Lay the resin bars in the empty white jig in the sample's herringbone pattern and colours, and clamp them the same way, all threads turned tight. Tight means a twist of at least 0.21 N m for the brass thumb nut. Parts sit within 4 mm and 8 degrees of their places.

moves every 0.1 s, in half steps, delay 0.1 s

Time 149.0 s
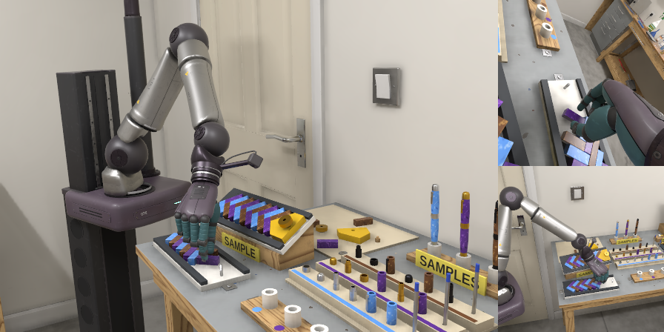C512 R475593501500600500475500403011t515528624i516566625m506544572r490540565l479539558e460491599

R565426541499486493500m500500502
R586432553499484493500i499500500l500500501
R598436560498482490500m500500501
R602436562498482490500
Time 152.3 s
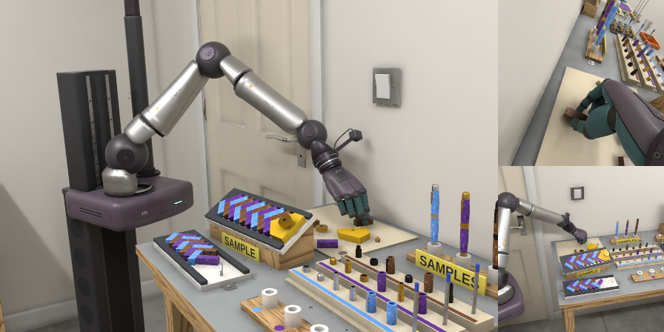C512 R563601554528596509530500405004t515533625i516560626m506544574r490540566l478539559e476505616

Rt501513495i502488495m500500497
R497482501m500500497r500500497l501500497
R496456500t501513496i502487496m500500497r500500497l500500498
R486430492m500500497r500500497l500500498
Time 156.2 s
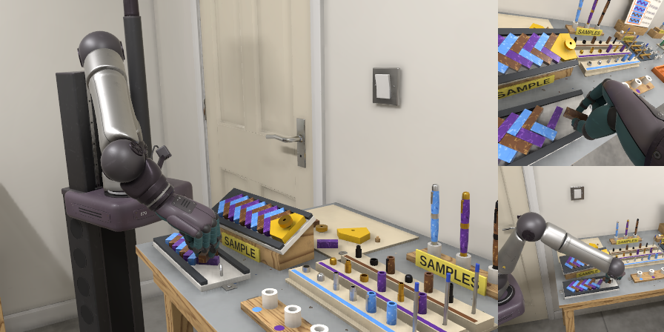C512 R475593491509596528596500471003t515534624i516559625m507545563r490542556l478541551e418497551

R497528503500512500500
R493534510500512500500
R492528518500508500500
R498516525
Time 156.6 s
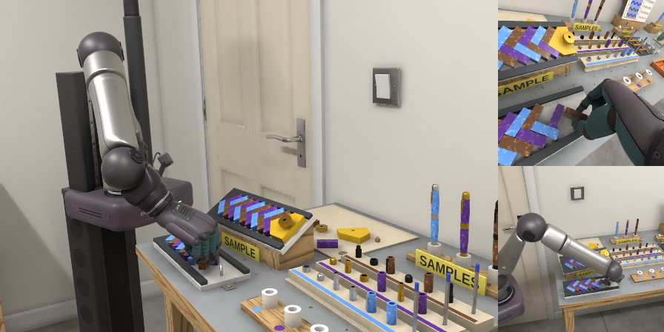C512 R474598492510595528594500466003t515534624i516559625m507545563r490542556l478541551e418498551

R501508529
R504502530
R504500526t502510497i502491497
R504502517t500503499i500497499
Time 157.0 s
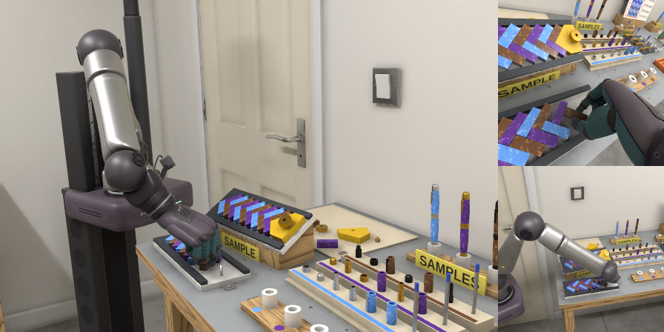C512 R475599496510596528594500465003t516534624i516559625m507545563r490542556l478541551e417496553

Rt500499500i500501500
Rt500497500i500503500
Rt500496500i500504500
hold
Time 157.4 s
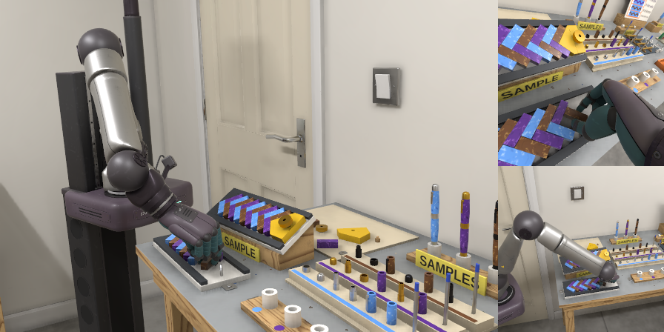C512 R475599497510595528594500465008t515531624i516563626m507545563r490542556l478541551e417496553

Ri499502500m500500502r500498502l500499502
Rm500498507r500498506l501497503
Rm500499506l501498505
R498482504m499499507
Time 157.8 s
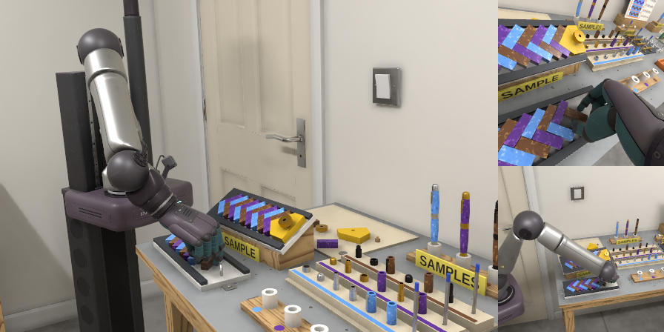C512 R475599497510595528594500465010t515530624i515565626m507544568r490540561l479539555e417496553

R500454504m499500505r500500502
R510430517497494501500t500497500i500502500m500499503r500500502l500500502
R529424539495482502500m500500502r500500502
R548428560492470503500r500500502l500500502
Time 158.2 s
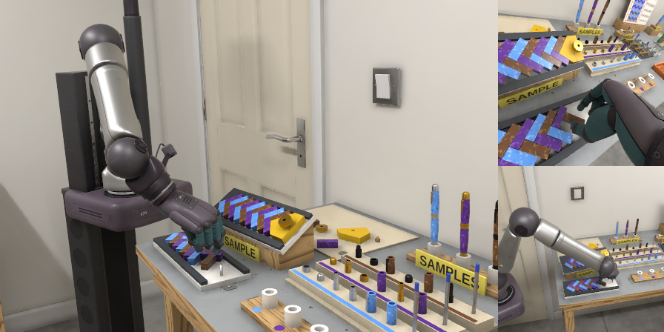C512 R477590499509596527595500468012t515527624i515566626m506543573r490540564l478539557e418492559

R562436577490464502500r500500502l501500502
R569442587488460503500m500500501r500500502
R570446589487458501500
R570446589487456501500
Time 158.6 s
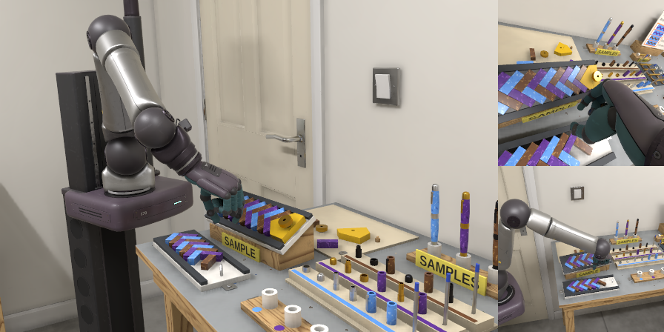C512 R488580513502598521600500491013t515527624i515567626m506543574r490540566l479539559e421487568

R568446589487456499500
R568452589487458499500
R568464589487458499500
R568480589486458496500
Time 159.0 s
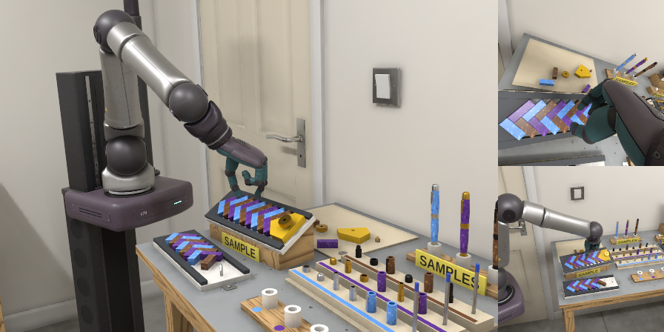C512 R500572527498599513599500516013t515527624i515567626m506543574r490540566l479539559e423484574

R568492589486458496500
R567508588487458494500
R567522588489458495500
R559550580492462494500
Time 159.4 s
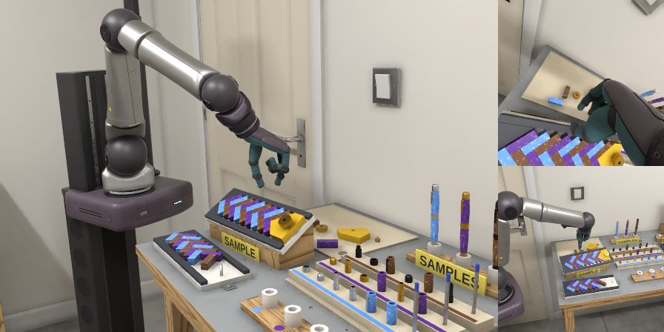C512 R512572542498600505591500540013t515527624i515567626m506543574r490540566l479539559e426485575

R546582564493470495500
R532606547493478495500e542528459
R523612532495484496500
R514590523496490498500
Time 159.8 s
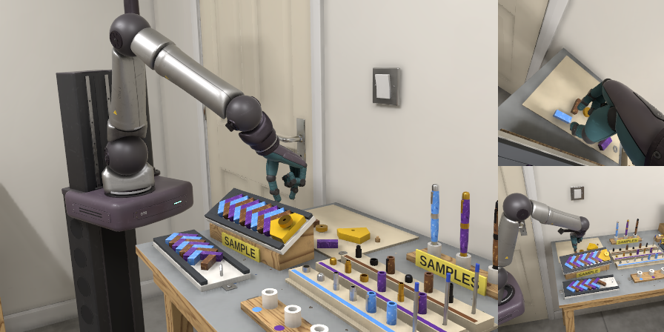C512 R519588551499600501584500554013t515527624i515567626m506543574r490540566l479539559e433489569

R506552511
R500520504
hold
hold
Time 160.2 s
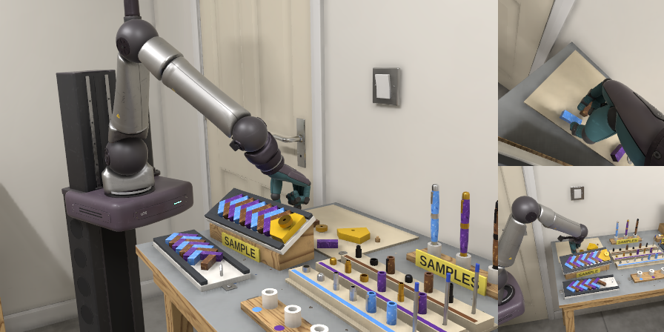C512 R520595553499600500583500556013t515527624i515567626m506543574r490540566l479539559e436491566

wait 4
R496498498
hold
hold
R497498501
hold
hold
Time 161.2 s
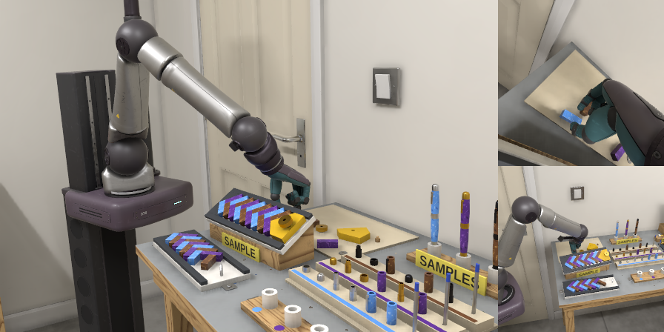C512 R520595553499600500583500556013t515527624i515567626m506543574r490540566l479539559e435491566

R497518501
R497534501t500504500i500494500
R497536501
R499522502t500504500i501493500
Rt500504500i501493500
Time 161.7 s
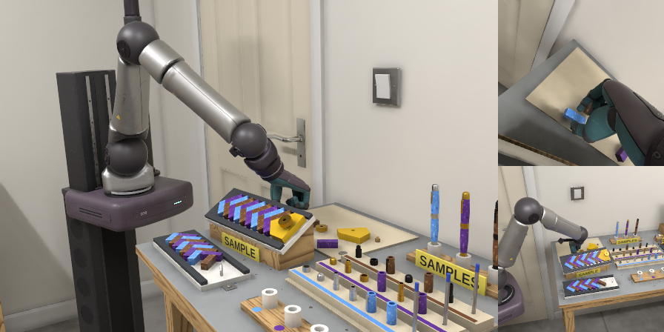C512 R520600553499600500583500556007t515530624i515562626m506543574r490540566l479539559e437493563

Ri501494500
Rt500501500i500497499
Rt501505498i501493497m500500499r500500499l500500499
Rt501511497i502489496m500500497r500500497l500500497
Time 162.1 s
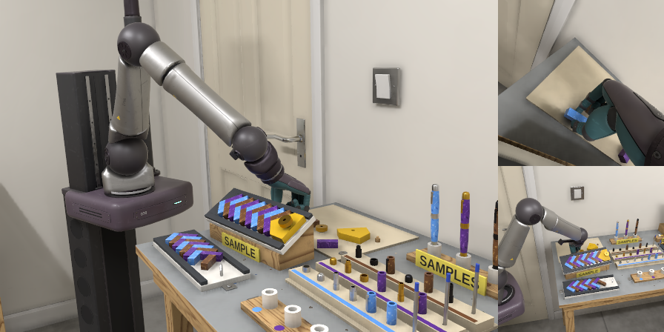C512 R520600553499600500583500556005t515531625i516558626m506543574r490540566l479539559e437493563

Rt501513496i502488496l501500497
R498482499m500500497r500500497
R496454498t501513496i502487495m500500497r500500497l501501497
R494424493501508498500m500500497
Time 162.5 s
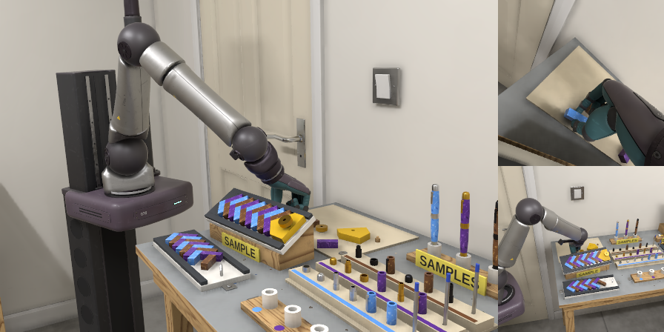C512 R520599553499600500583500556003t515532624i516557626m506543571r490540562l479539556e436492564

R487406486500518500500m500500497r500500497l500500498
R481404474500532500500m500500497r500501497l500500498
R476410466500540500500
R474422460500546500500m500500497r500501498l500501498
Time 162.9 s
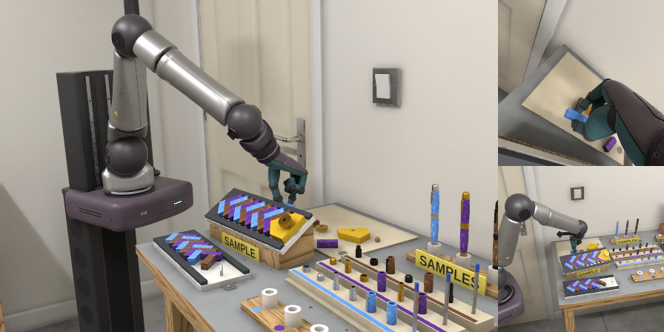C512 R518584550500600500589500545003t515532624i517557625m506544567r490541559l479540553e430486574

R472434459500548500500
R472446459500550500500
R472462459500550500500t502513496m500501498r500501499l500501499
R473474458500550500500
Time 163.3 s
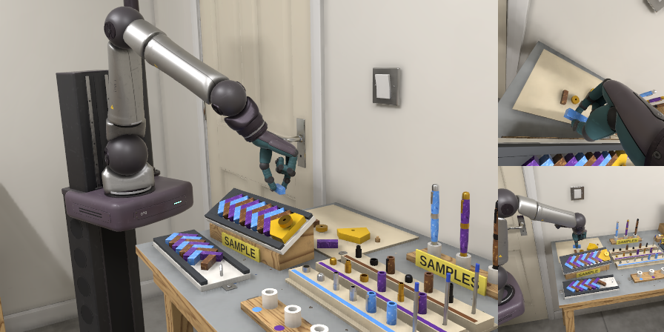C512 R513573543500600500598500518003t515532624i517557625m506544564r490541557l478541552e425482583

R473486458500548500500
R472492459500548500500i501488496r499501499
R472496459498548499500
R472496459498548499500
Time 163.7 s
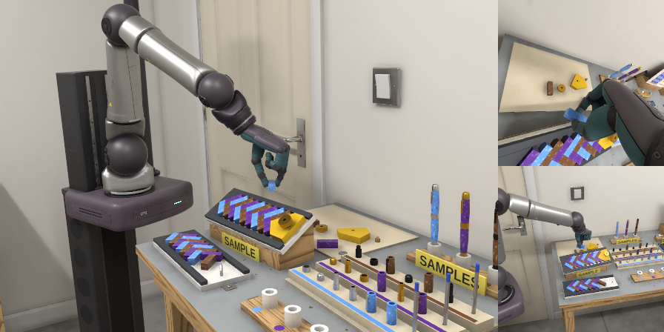C512 R509571535500600501599500489003t516532624i516557626m507545563r490542556l478541551e423480588

R474496460500550500500
R474498460500550500500
R472498459500548500500
R472502459498548499500
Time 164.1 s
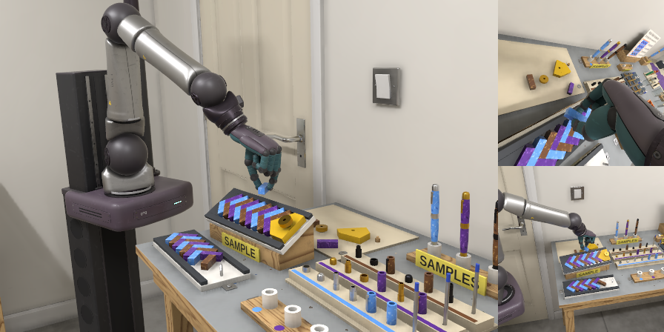C512 R505571528500600501592500461003t516533624i516557626m507545563r489543556l478541551e422479592

R472506459498548499500
R472512459500550500500
R472516459500550500500
R473520458500550500500
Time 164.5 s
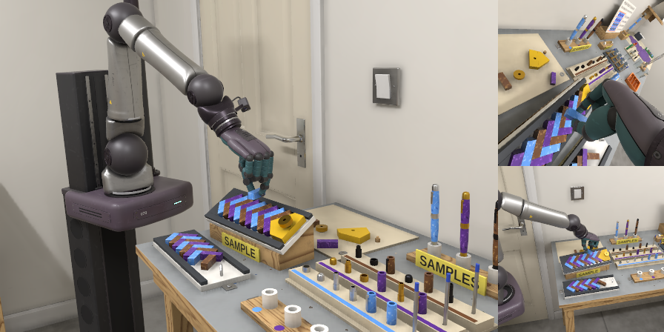C512 R500572521500600501577500436003t516533624i516557626m507545563r489543556l478541551e424479593

R473522458499550502500
R473522458499550502500
R474522460498548499500
R474524460498548499500
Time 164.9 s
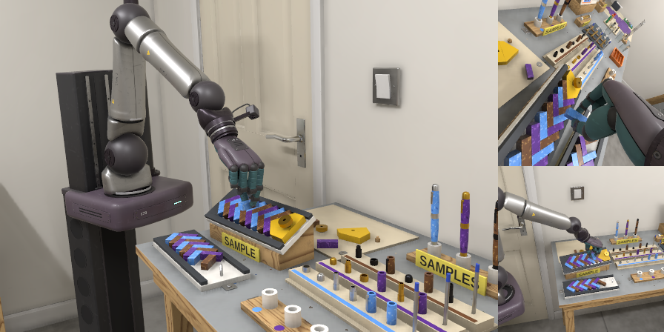C512 R496576514500600501555501417003t516533624i516557626m507545563r489543556l478541551e429480593

R472526459500550500500
R472526459500550500500
R472528459500550500500
R472528459498550499500
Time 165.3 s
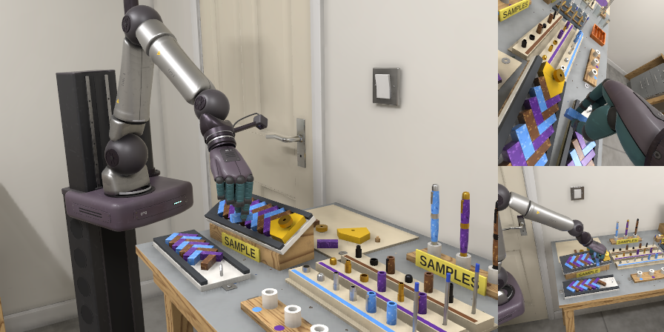C512 R492581507500600501529500404003t516533624i516557626m507545563r489543556l478541551e438482593

R473528458498550499500
R473530458500550500500
R472532459500550500500
R472534459500548500500
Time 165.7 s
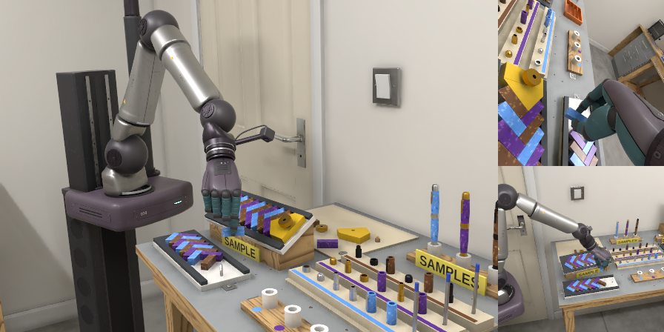C512 R487586500500600500500500400003t516533624i516557626m507545563r489543556l478541551e448487591

R472536459499548502500
R478532466499540502500
hold
R492506492
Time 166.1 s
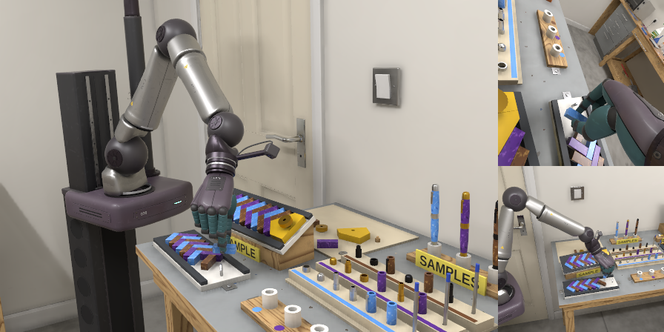C512 R483592493500600500473500404003t516533624i516557626m507545563r489543556l478541551e458492588

hold
hold
hold
R499514502500496500500
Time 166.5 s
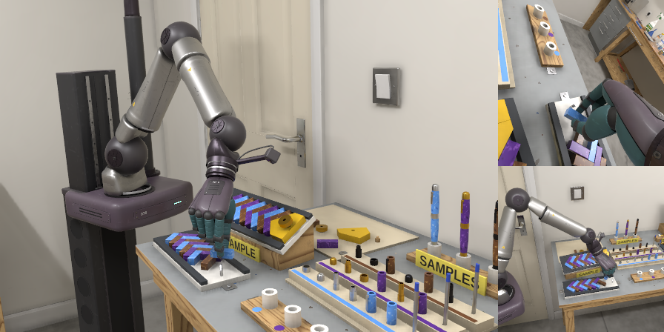C512 R483592493500600500471500404003t516533624i516557626m507545563r489543556l478541551e458492588

R498528504500492500500
R492534508500492500500
R486528512501494498500
R480518515
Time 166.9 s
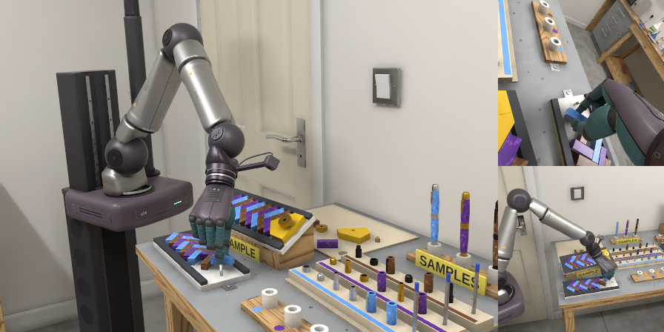C512 R482597494500600500475500403003t516533624i516557626m507545563r489543556l478541551e459493587

R474510515
R475504513
R476500509t501509498i502490497
R482500505t500503499i500496499
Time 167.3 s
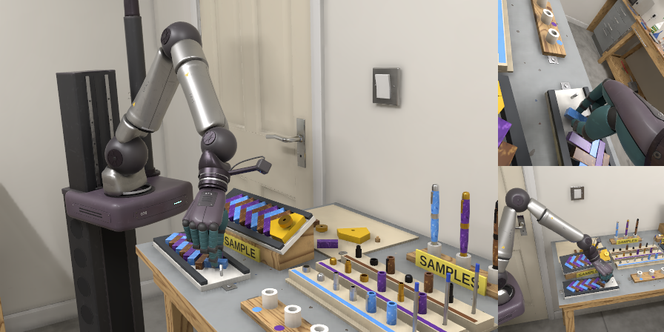C512 R478599496500600500476500403003t516532624i516558626m507545563r489543556l478541551e458492589

Rt500499500i500501500
R496502500t500497500i499503500
Rt500496500i499504500
hold
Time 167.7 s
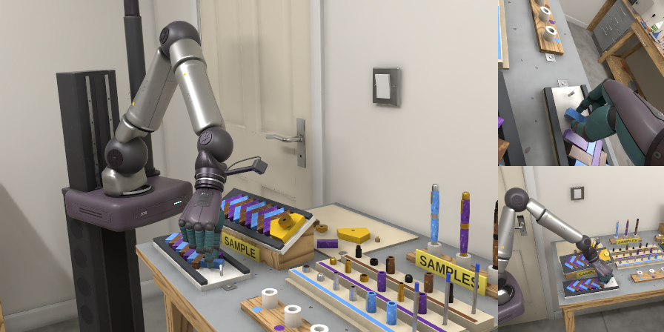C512 R477599496500600500476500403008t515529624i515560626m507545563r489543556l478541551e458492589

Rt500499500i499505500m500499503r500498502l500499501
Rt500501500i500503499m500497504r501497504l501498505
Rm500499506r500499506l500499504
R497482501r500500504l500499503
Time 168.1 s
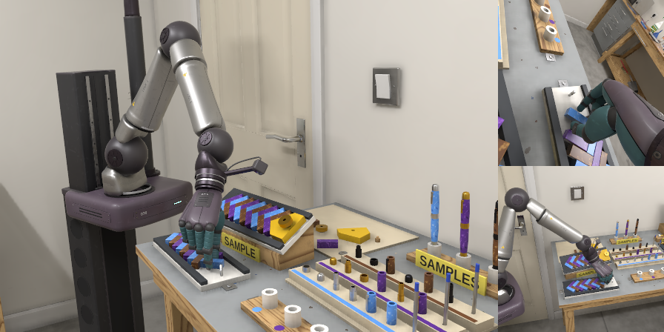C512 R477599496500600500476500403010t515529624i515564625m507542567r490540560l478540555e458492589

R499454502m500500503r500500502l500500502
R515430506498498499500t500498500i500502500m500500502r500500502
R543420516m500500502r500500502l501500502
R573422527500496500500m500500502r500500502
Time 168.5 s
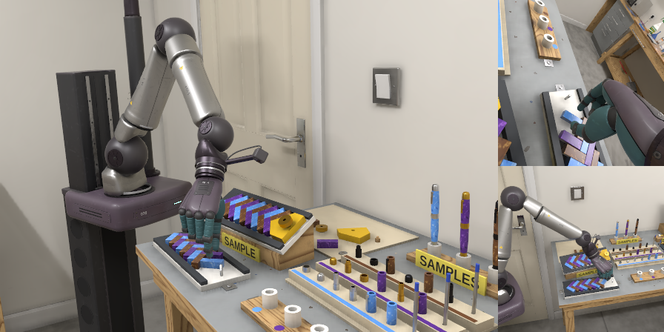C512 R480590497501600500476500403012t515527624i515566625m507543571r490540563l478539557e453489592

R595428537500494500500m500500502r500500502l501500502
R606432542500494500500m500500502r500500502
R612434544500494500500l500500502
R614438545500494500500m500501502
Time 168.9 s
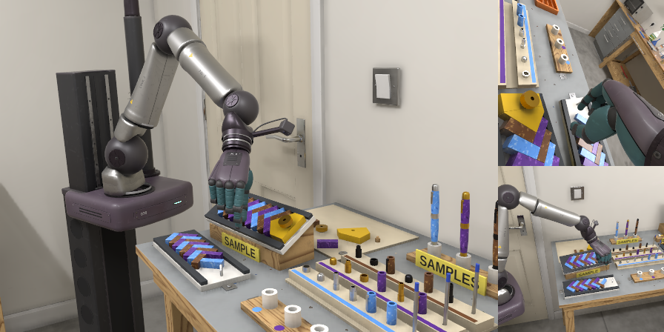C512 R497578503500600500479500402013t515527624i515567625m507542573r490540566l479539559e453488597

R618450545500494500500
R622466546500494500500
R625484548500492500500
R621506548
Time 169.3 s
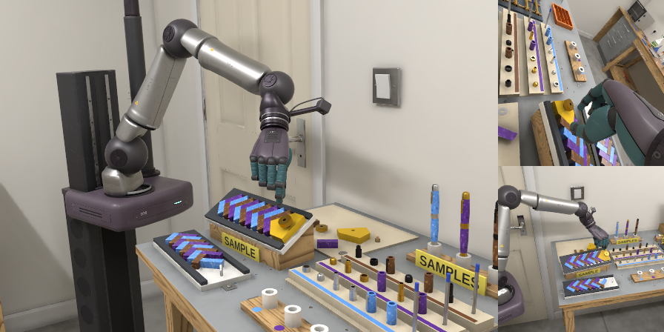C512 R518571511500600499483499401013t515527624i515567625m507543574r490540566l478539560e460492598

R615530546501494498500
R599558538501494498500
R579582530
R554598521
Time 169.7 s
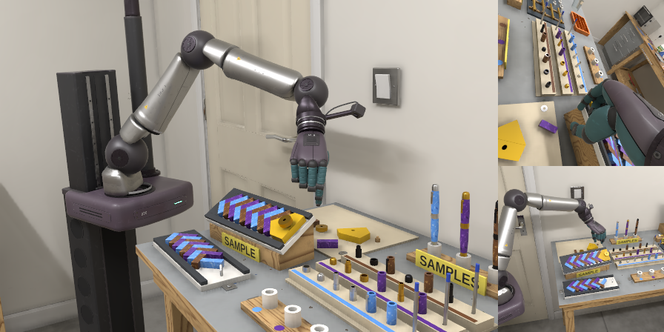C512 R537579518500600500486500401013t515527624i515567625m507543574r490540566l478539560e471500599

R529604513500498500500
R515588506
R504554502
hold
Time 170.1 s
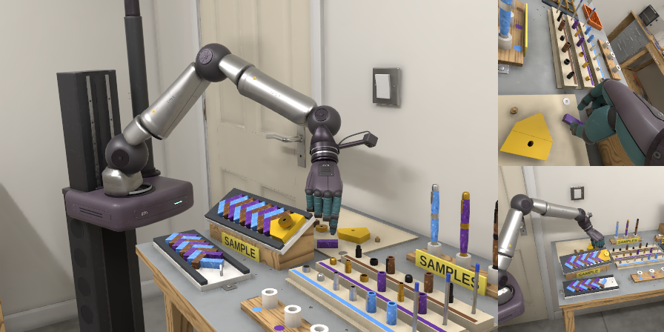C512 R541595520500600500487500401013t515527624i515567625m507543574r490540566l478539560e478507598

hold
hold
R497516501
R496532500t500504500i500496500
R496534500
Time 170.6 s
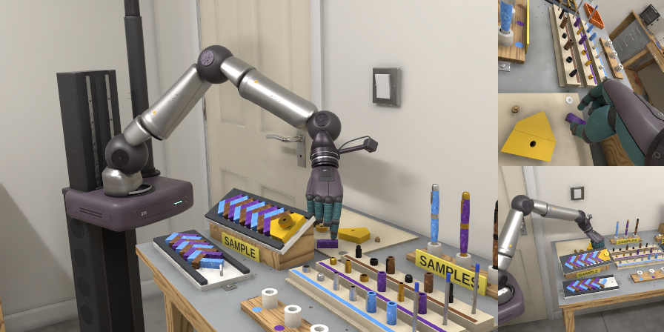C512 R541597520500600500487500401013t515527624i515567625m507543574r490540566l478539560e479508598

R496522498t500504500i500496500
R498508499t500503500i500496500
Rt499503500i500496500
Rt500503500i501495500
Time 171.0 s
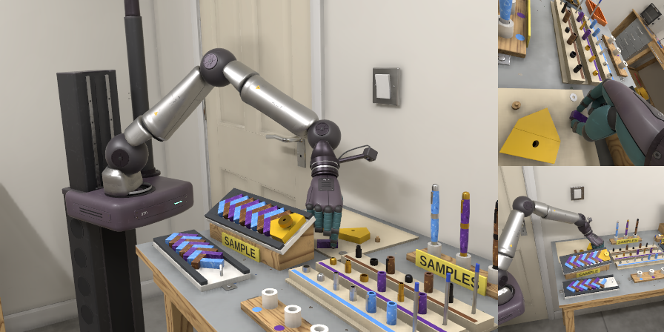C512 R541601520500600500487500401005t515532624i515561625m507543574r490540566l478539560e480509598

Rt500501500i500499500
Rt501504499i501496499m499500499l501500499
Rt501509497i501491497m500500497r500500497l501500497
R497484501t501512496i502488495
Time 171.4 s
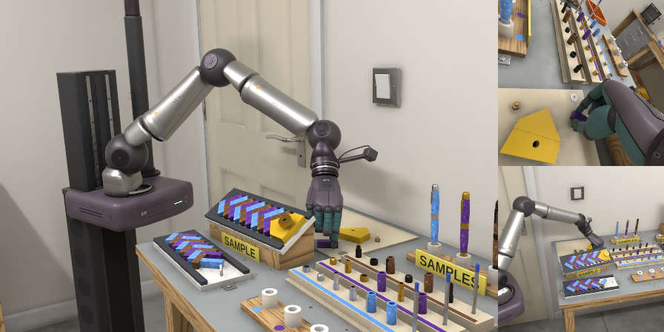C512 R541601520500600500487500401003t515533624i516560626m506544574r490540566l479539559e480509598

R496454500m500500497r500500497l501500497
R492424499500498500500t501512496i502488496m500500497r500500497l501500498
R487402494500494500500m500500497l500500498
R476392490500488500500m500500497r500500497l500500498
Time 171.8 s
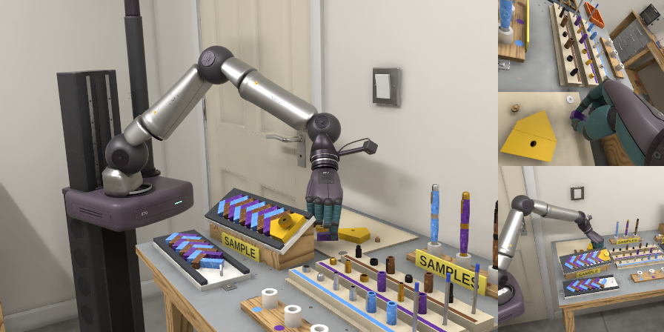C512 R541593520500600500488500401002t515534624i516559625m507544570r490540562l479539556e476505599

R463386484500480500500
R449400478500470500500m500500497r500501497l500501498
R436424472500462500500
R428454469500456500500m500500497r500501498l500501498
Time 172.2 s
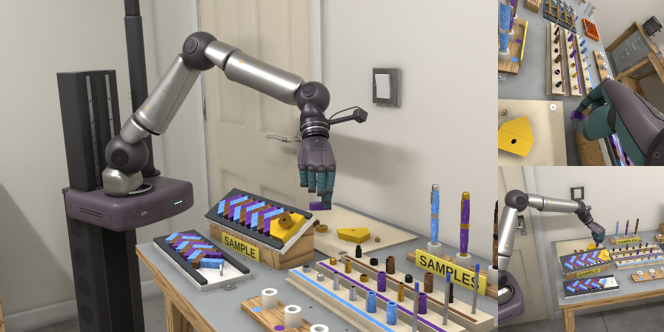C512 R535575517500600500501500400002t515534624i516559625m507544566r490541558l479540553e464494598

R423474467500454500500
R423486467500452500500m500501498r500501499l500501499
R421492466500452500500
R421498466501452498500
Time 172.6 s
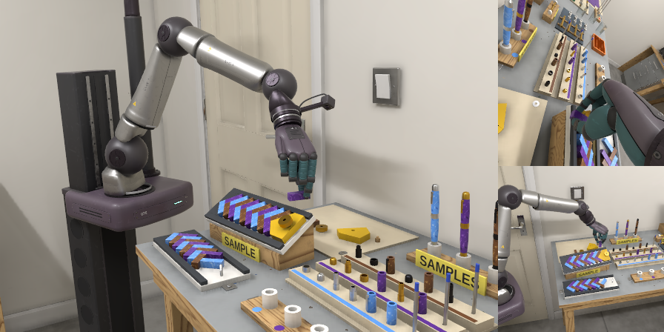C512 R522570511500600500528500404003t515534624i516559625m507545564r490542557l478541552e449487593

R421504466501452498500m500500499r499501499
R421510466500452500500
R421514466500452500500
R421522466500452500500
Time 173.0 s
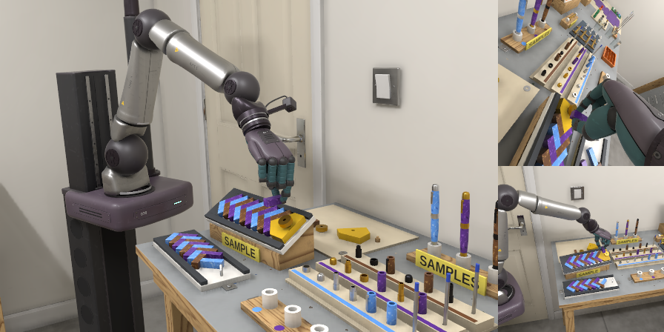C512 R509572506500600501554501416003t515534624i516559625m507545563r490542556l478542551e437483587

R421532466500452500500
R422542464498452499500
R422550464498452499500
R420554463500452500500
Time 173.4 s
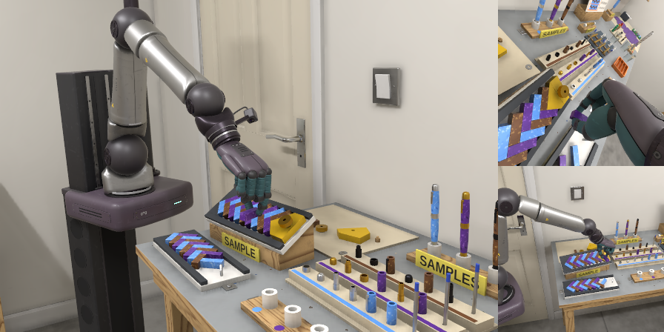C512 R496577500500600500575501434003t515534624i516559625m507545563r490542556l478542551e426484576

R419556465500452500500
R421556466501452498500
R423558467499452497500
R436548472499462497500
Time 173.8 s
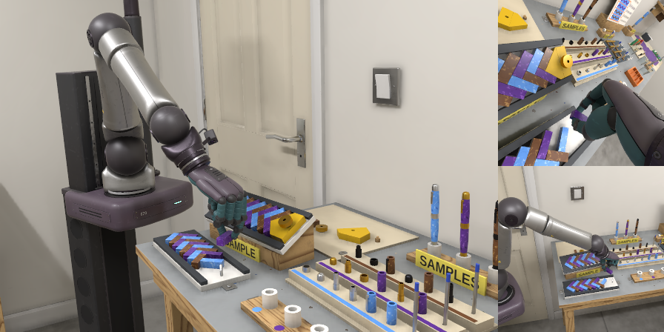C512 R483587494500600501591501458003t515534624i516559625m507545563r490542556l478542551e415489563

R459530484498476499500
R483512495
R496502500
hold
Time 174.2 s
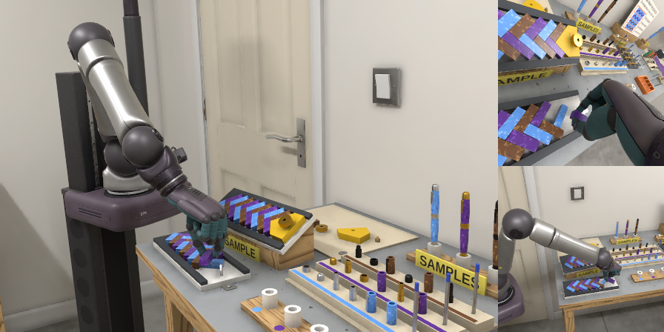C512 R477592491500600500596500471003t515534624i516559625m507545563r490542556l478542551e411492558

hold
hold
hold
R500500504
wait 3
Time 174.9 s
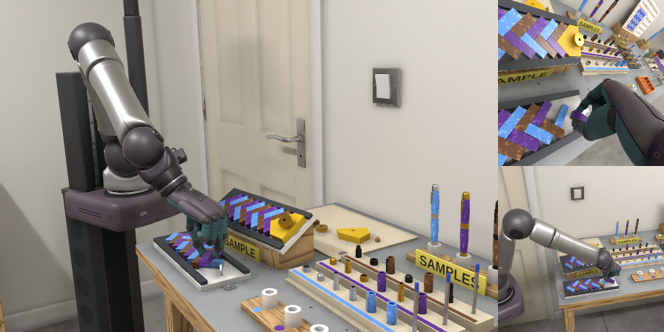C512 R477593491500600500596500471003t515534624i516559625m507545563r490542556l478542551e411492558

hold
R497512501500506500500
R497524501500510500500
R500528509500510500500
R503520519
